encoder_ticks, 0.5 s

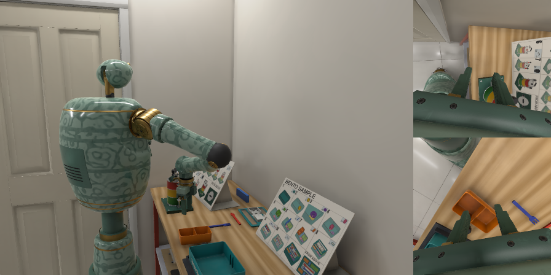R joints 27 74 -75 140 67 -88 172, 195 -287 980, 1 -1 -100, 97 26 1, 47. L joints 26 32 -25 126 87 -142 -43, 425 225 1119, 39 -1 -92, 61 -75 27, 39. Torso joints 507. Base. Camera -785 -1116 1539, 80 58 -17, 59 -81 0
2355,2889,1194,3638,2808,1044,4005,47,2348,2407,1762,3484,3040,434,1559,39,507,0,0,2048

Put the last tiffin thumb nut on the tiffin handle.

1987,3006,1417,3579,2627,1294,4018,50,2348,2407,1762,3484,3040,433,1561,39,507,0,0,2048
